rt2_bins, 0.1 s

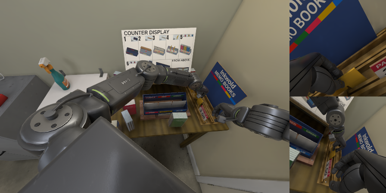R 462 -99 178, 0 0 -100, 94 34 0, 13, tips 12 27 104, 20 51 105, 5 52 105, -8 33 55, -18 33 50. L 666 -17 45, 7 -5 -100, -76 65 -9, 0, tips 12 -35 104, 20 -43 106, 6 -45 105, -8 -34 51, -17 -32 45. Base. Head 36 53. Camera 115 43 597, 49 35 -80, 59 -81 0

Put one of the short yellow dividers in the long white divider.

0 128 128 128 128 128 128 215 128 128 128 128 128 128 128 128 128 128 128 128 128 128 128 128 128 136 128 128 128 255 128 128 128 128 128 128 128 128 128 128 128 128 128 128 128 128 128 128 128 128
